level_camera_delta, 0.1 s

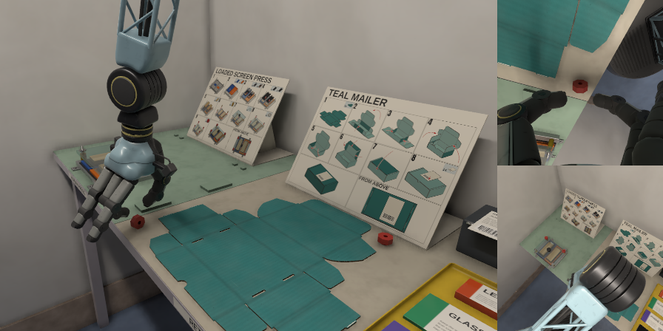R -243 388 718, -14 98 11, -58 1 -81, 40, tips 0 -33 158, 30 124 157, 0 31 160, -30 118 163. Base. Camera 435, 0 37 93, 100 -1 0

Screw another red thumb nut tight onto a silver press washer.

R500506500500500500496t500502499i500499501m500497499r500506495 B500500500
